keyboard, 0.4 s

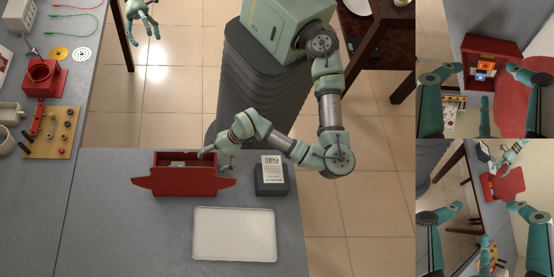R -199 962 957, 39 47 -79, -64 -48 -60, 89, tips 0 -53 147, 45 26 147, -45 26 147. L 61 1086 506, -40 91 -8, 62 21 -76, 88, tips 0 52 147, 45 -26 147, -45 -26 147. Base. Camera 1236, 3 88 47, 100 -4 0

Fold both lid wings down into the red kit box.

B 33 -77 12.3
